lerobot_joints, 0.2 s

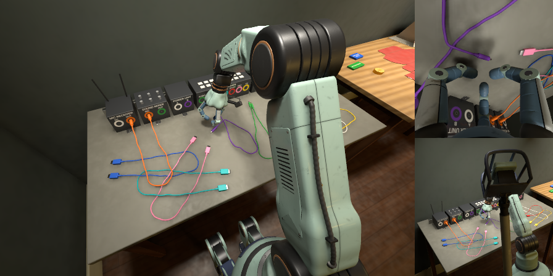R joints 11 28 85 16 64 -129, 507 -44 52, -8 23 -97, -34 91 24, 23, tips 0 -20 133, 17 10 133, -16 10 133. Torso joints 166. Base. Camera 48 180 589, 56 -25 -79, -41 -91 0
{"j1.pos": 10.6, "j2.pos": 28.4, "j3.pos": 84.7, "j4.pos": 15.6, "j5.pos": 64.0, "j6.pos": -128.8, "grip.pos": 16, "thumb_x.pos": 0.0, "thumb_y.pos": -19.6, "thumb_z.pos": 133.1, "index_x.pos": 16.5, "index_y.pos": 9.7, "index_z.pos": 132.7, "middle_x.pos": -16.4, "middle_y.pos": 9.7, "middle_z.pos": 132.6, "t1.pos": 166.0, "forward.pos": 0.0, "left.pos": 0.0, "turn_left.pos": 0.0}

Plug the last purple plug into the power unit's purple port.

{"j1.pos": 10.6, "j2.pos": 28.4, "j3.pos": 84.7, "j4.pos": 15.6, "j5.pos": 64.0, "j6.pos": -128.8, "grip.pos": 8, "thumb_x.pos": 0.0, "thumb_y.pos": -0.6, "thumb_z.pos": 132.1, "index_x.pos": 16.9, "index_y.pos": 9.2, "index_z.pos": 132.8, "middle_x.pos": -16.6, "middle_y.pos": 10.4, "middle_z.pos": 132.4, "t1.pos": 166.0, "forward.pos": 0.0, "left.pos": 0.0, "turn_left.pos": 0.0}
